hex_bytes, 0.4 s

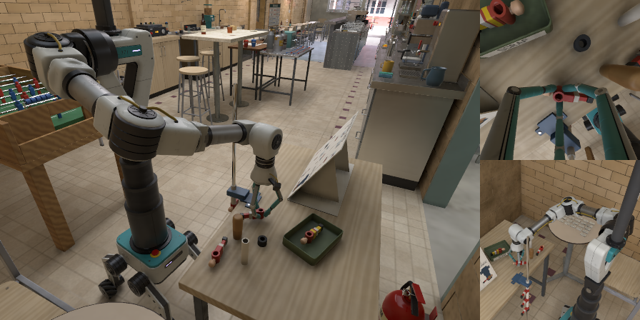R 87 631 713, 0 100 0, -99 0 11, 19, tips 0 -15 197, 10 6 197, -18 9 199. Base. Camera 661, 1 50 86, 100 -2 0

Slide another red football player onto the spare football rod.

7E68173B280C7FE8CBFA77F37FF80180981480D800800800800800800
